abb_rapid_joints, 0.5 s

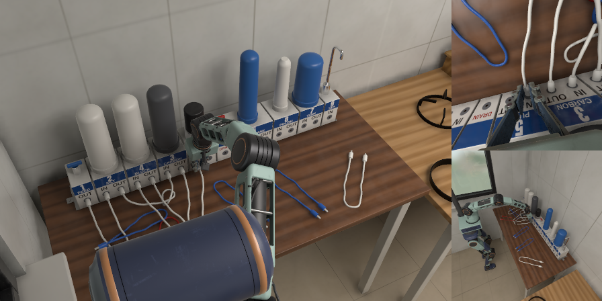R joints 30 63 31 71 -36 38 6, 713 -142 56, 30 0 -96, -2 100 0, 14. Torso joints 406. Base. Camera -308 193 1298, 62 -27 -74, -40 -92 -1
MoveAbsJ [30.4,63.0,30.9,70.5,-36.2,38.3,6.4], vmax, fine, tool0;
g_MoveTo 14.5;
Set_torso [405.9];
Set_base [0.0,0.0,0.0];

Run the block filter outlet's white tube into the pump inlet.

MoveAbsJ [29.3,64.4,30.8,67.3,-36.4,37.3,6.3], vmax, fine, tool0;
g_MoveTo 0.3;
Set_base [0.1,0.0,0.0];
